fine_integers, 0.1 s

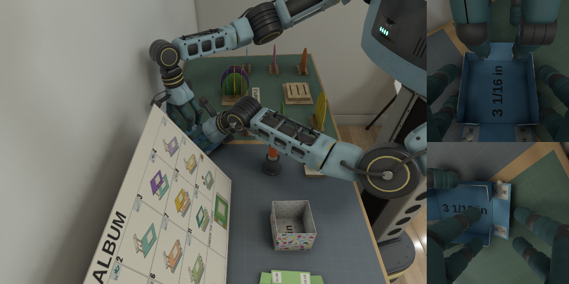R 589 -196 47, -11 14 -98, 58 -80 -18, 32, tips 19 -24 131, 19 24 131, -19 24 131, -19 -24 131. L 555 -142 32, 41 -58 -71, -82 -58 0, 78, tips 19 48 131, 19 -47 131, -19 -47 132, -19 47 131. Base. Camera 612 460 600, -10 -70 -71, -97 22 -8
58933,-19638,4720,-28264,-9153,850,3162,1858,-2398,13114,1857,2384,13116,-1857,2379,13097,-1857,-2410,13123,55454,-14214,3162,23259,-12033,9665,7825,1859,4754,13105,1857,-4692,13148,-1857,-4740,13158,-1857,4731,13139,0,0,0

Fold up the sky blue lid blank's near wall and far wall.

58991,-18988,2839,-28270,-9156,784,3223,1857,-2434,13044,1857,2423,13161,-1857,2418,13142,-1857,-2446,13130,55447,-14228,3162,23257,-12039,9663,7870,1859,4778,13099,1857,-4717,13155,-1857,-4560,13115,-1857,4597,13164,-3,21,-1
